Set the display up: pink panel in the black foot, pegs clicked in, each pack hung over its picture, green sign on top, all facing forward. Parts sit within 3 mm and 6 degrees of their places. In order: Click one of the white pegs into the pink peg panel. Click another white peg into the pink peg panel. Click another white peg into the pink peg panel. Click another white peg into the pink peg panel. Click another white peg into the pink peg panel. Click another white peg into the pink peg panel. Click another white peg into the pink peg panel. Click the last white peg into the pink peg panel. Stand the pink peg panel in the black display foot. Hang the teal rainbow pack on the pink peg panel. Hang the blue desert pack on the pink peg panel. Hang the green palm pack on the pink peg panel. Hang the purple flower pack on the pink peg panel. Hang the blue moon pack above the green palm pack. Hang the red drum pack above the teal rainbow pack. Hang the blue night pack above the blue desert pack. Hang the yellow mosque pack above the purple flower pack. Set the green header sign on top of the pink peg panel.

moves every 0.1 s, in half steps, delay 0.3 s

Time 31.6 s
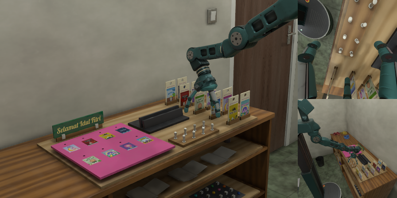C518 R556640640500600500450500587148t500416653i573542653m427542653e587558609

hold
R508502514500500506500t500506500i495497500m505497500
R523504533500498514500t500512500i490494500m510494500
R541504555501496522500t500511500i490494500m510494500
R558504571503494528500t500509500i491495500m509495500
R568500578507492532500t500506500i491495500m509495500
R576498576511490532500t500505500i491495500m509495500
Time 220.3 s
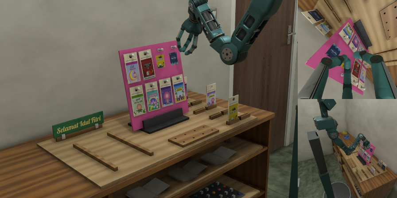C518 R538581688464592517461502408013t500491653i524514652m492504653e583576628

R497482602504500494500
R477480603
R465478601504498496500
R461478601
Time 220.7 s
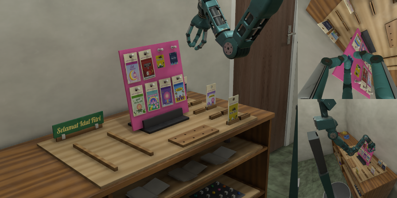C518 R549578707467593517462503407013t500491653i524514652m492504653e586571639

R461478599502500498500
R463478597504500496500
R464480589
R468482579504500498500
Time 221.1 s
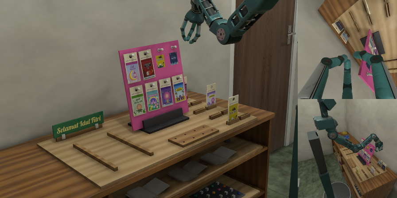C518 R544574728470594518464506407013t500491653i524514652m492504653e581557653

R472484567
R477488551
R483492538502500498500
R489494524
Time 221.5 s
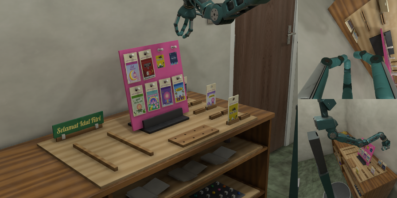C518 R537570748472594518464507407013t500491653i524514652m492504653e576537665

hold
R496500500
hold
hold
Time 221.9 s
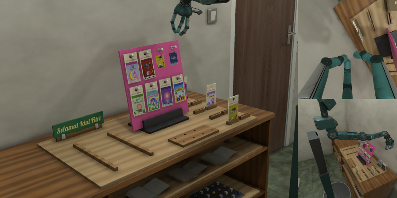C518 R534568757473594519465508407013t500491653i524514652m492504653e574516671

R498504500
R500510500e502520498
R500520500e502534498
R500532500
